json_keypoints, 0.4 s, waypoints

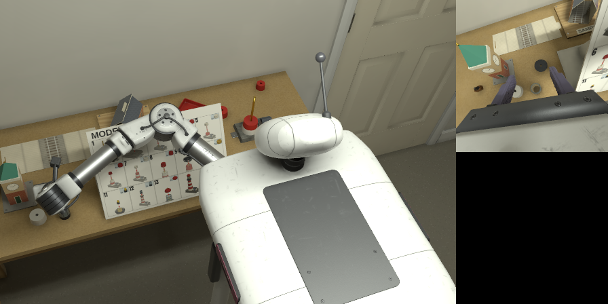R 541 525 163, 70 -5 -71, -5 -100 1, 69. Base. Camera -449 451 1548, 55 -26 -79, -33 -94 7
{"arm": {"points": [456.9, 531.1, 248.5, 543.7, 569.8, 162.7, 538.8, 480.8, 164.0]}, "base": [0.0, 0.0, 0.000]}

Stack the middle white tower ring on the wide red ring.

{"arm": {"points": [448.6, 623.4, 143.2, 540.3, 650.4, 58.0, 523.1, 562.9, 58.5]}, "base": [-0.1, 0.0, 0.000]}
